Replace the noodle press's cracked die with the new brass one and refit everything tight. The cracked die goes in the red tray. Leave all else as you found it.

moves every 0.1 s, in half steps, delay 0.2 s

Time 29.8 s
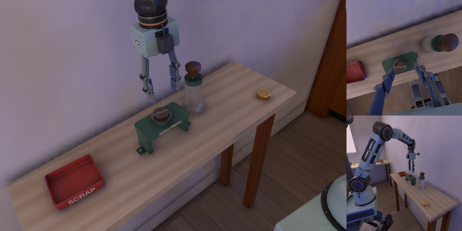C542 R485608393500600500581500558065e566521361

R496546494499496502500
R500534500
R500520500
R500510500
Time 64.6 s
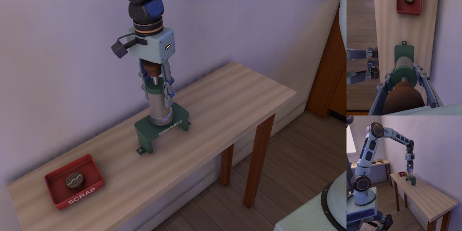C542 R483609391500600500426500567053e553517341

R499494497500608500500
R499494497500606500500
R499494497500588500500
R499494497500566500500
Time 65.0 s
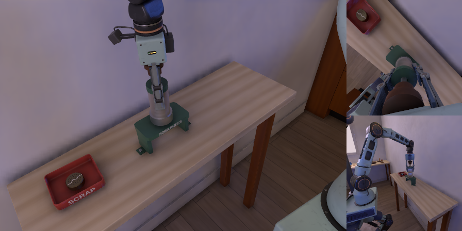C542 R483609391500600500500500600053e552517339

R499496497500536500500
R499500497500512500514
hold
hold
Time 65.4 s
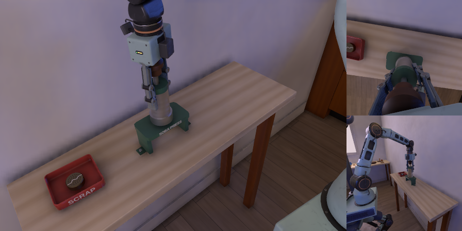C542 R483609391500600500549500587053e550517337

hold
R501502503500494500500
R501502503500470500500
R500500500500442500500
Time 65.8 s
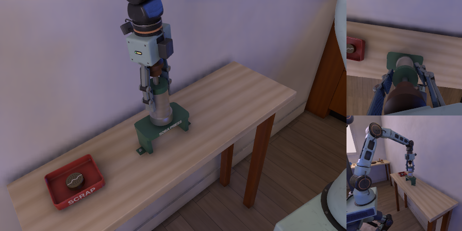C542 R483609390500600500549500587067e550517337

R500500500500418500500
R500500500500402500500
R502500501500394500500e512500518
R502500501500392500500
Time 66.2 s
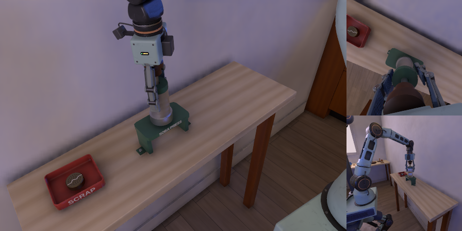C542 R483609390500600500511500599067e551517338

R500500500500394500500
R499500497501394498500
R500500500501392498500
R500500500498394499500
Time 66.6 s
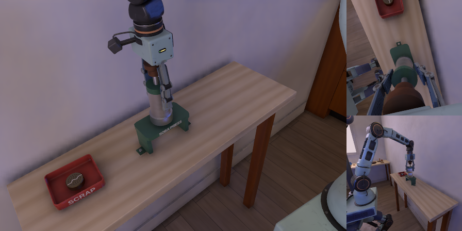C542 R483609391500600500436500577067e554517341

R500500500498394499500
R500500500500392500500
R500500500500394500500
R500500500500394500500
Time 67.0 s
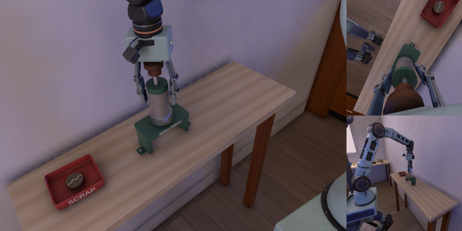C542 R483609390500600500400500506067e555517344

R500500500500394500500
R500500500498392499500
R500500500498394499500
R500502500500394500500
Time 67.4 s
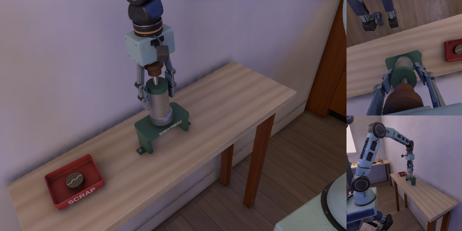C542 R483609390500600500427500432067e557517346

R500500500500392500500
R500500500500392500500
R499500502500394500500
R500500500500398500500
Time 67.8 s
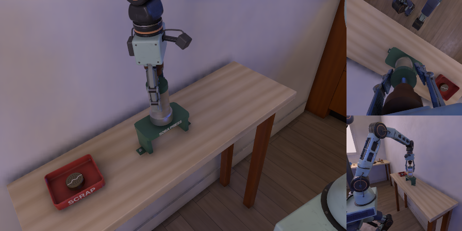C542 R483609390500600500500500400067e558518349

R500500500500414500500e509504519
R500500500500438500500
R500500500500466500500
R501500498500488500500
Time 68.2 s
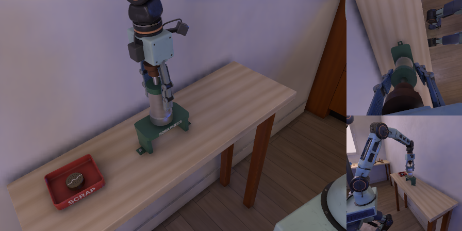C542 R483609390500600500568500427067e560519353

hold
R500500500500502500460
R500500500500502500460
R500500500500500500460
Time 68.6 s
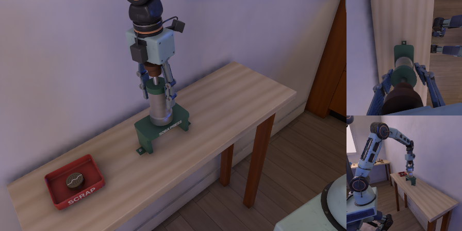C542 R483609390500600500579500439067e561519354

R500500500500500500460
R500500500500500500490
R500500500500500500490
R500500500500500500490
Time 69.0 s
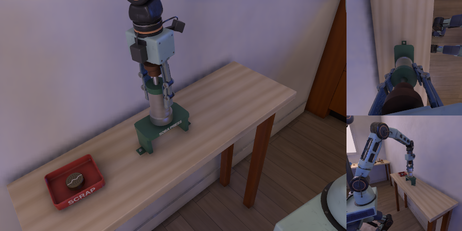C542 R483609391500600500579500438053e561519354

hold
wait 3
R500500500500530500500
R500500500500562500500
R500500500500584500500
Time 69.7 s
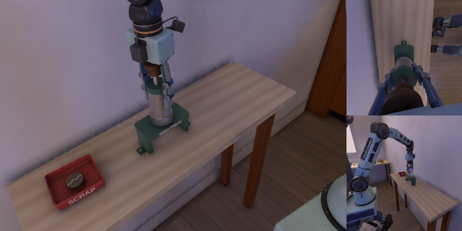C542 R483609391500600500577500436053e561519354

R500500500500598500500
R501500498500606500500
R501500498500606500500
R501500498500608500500
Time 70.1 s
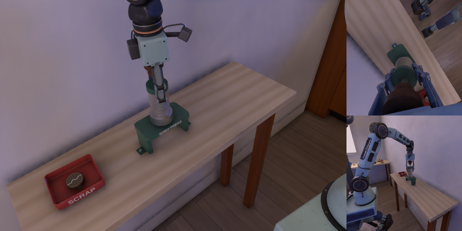C542 R483609391500600500521500402053e559518351

R501500498500606500500
R501500498500606500500
R501498498500608500500
R502498496500608500500
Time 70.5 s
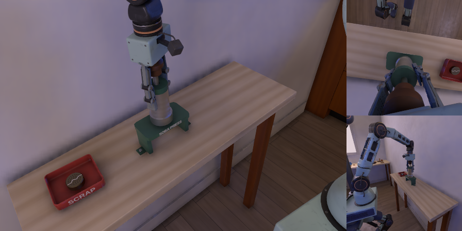C542 R483609391500600500443500418053e557518348

R502498496500606500500
R502498496500606500500
R500498496500604500500
R500498496500608500500
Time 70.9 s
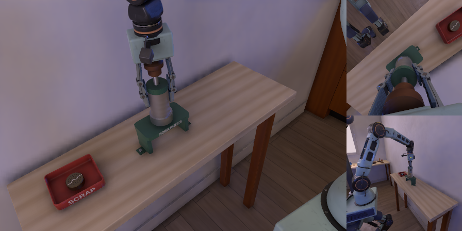C542 R483609391500600500401500485053e555517345

R500498496500608500500
R499498497500608500500
R499498497499604502500
R499496497500604500500
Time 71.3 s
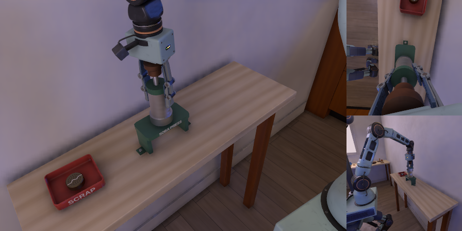C542 R483609391500600500422500562053e553517342

R499496497500608500500
R499496497502608501500
R499496497502606501500
R501496498500588500500
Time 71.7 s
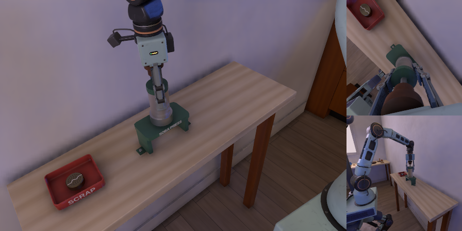C542 R483609391500600500491500600054e552517340

R501498498502568501500
R499498497500540500500
hold
hold
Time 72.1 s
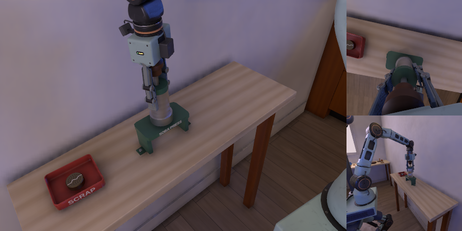C542 R483609391500600501546500589053e550517338

R501500498500502500527
hold
hold
hold
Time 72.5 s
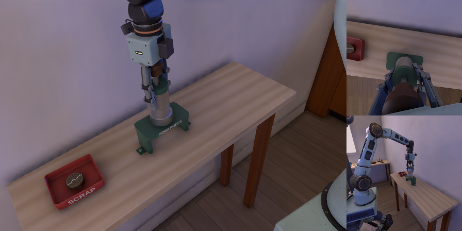C542 R483609390500600500549500587059e550517337

R500500500
hold
R500496500
R500478500
R500454500
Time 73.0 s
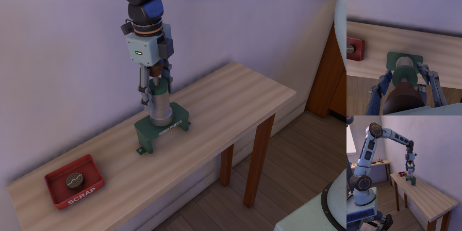C542 R483609390500600500549500587080e550517337

R500424500
R500404500
R500392500
R502392501
